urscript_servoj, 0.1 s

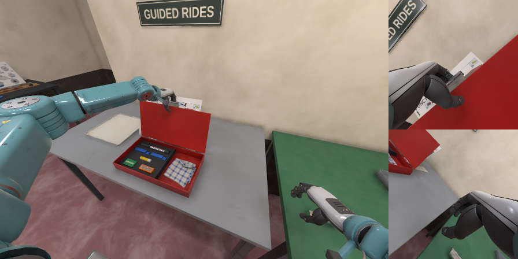R joints 33 72 -51 142 -164 57 -117, 422 -225 162, 29 8 -95, 92 25 30, 41, tips 15 19 125, 21 75 126, 4 75 125. L joints 98 54 -92 80 58 -40 41, 686 349 276, 33 -1 -94, -94 3 -33, 34, tips 15 -22 125, 21 -71 125, 4 -71 125. Torso joints 328. Base. Head 19 37. Camera 143 29 598, 75 26 -61, 33 -94 0
servoj([0.5796, 1.2544, -0.8854, 2.4759, -2.8613, 0.9903, -2.0361]) # right
rq_move(146) # right
set_thumb([0.015, 0.019, 0.125]) # right
set_index([0.021, 0.075, 0.126]) # right
set_middle([0.004, 0.075, 0.125]) # right
servoj([1.7024, 0.9394, -1.6123, 1.3996, 1.0134, -0.6910, 0.7111]) # left
rq_move(166) # left
set_thumb([0.015, -0.022, 0.125]) # left
set_index([0.021, -0.071, 0.125]) # left
set_middle([0.004, -0.071, 0.125]) # left
set_torso([0.328])
set_base([0.000, 0.000, 0.0000])
set_head([0.3396, 0.6535])

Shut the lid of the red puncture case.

servoj([0.5811, 1.2522, -0.8864, 2.4760, -2.8626, 0.9951, -2.0394]) # right
rq_move(147) # right
set_thumb([0.015, 0.018, 0.124]) # right
set_middle([0.004, 0.076, 0.125]) # right
servoj([1.6860, 1.1015, -1.5933, 1.6688, 0.8376, -0.7186, 0.8892]) # left
rq_move(167) # left
set_thumb([0.015, -0.022, 0.124]) # left
set_base([0.000, 0.000, 0.0001])
